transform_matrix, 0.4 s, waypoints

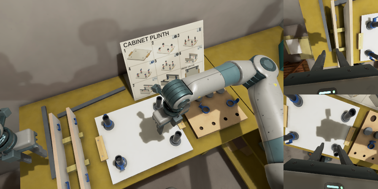R 466 -79 130, 0 0 -100, 15 -99 0, 58. L 532 423 169, 0 0 -100, 0 -100 0, 44. Base. Camera 245 114 817, 50 -19 -84, -37 -93 -1
right matrix: 0.989 0.148 0.003 0.466 0.148 -0.989 0.005 -0.079 0.003 -0.004 -1.000 0.130; gripper: 0.058
left matrix: 1.000 0.001 0.004 0.532 0.001 -1.000 -0.001 0.423 0.004 0.001 -1.000 0.169; gripper: 0.044
base: 0.000 0.000 0.000

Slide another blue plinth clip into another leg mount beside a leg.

right matrix: 0.989 0.147 0.000 0.493 0.147 -0.989 -0.003 -0.242 0.000 0.003 -1.000 0.118
left matrix: 1.000 0.001 0.003 0.532 0.001 -1.000 0.000 0.422 0.003 0.000 -1.000 0.169
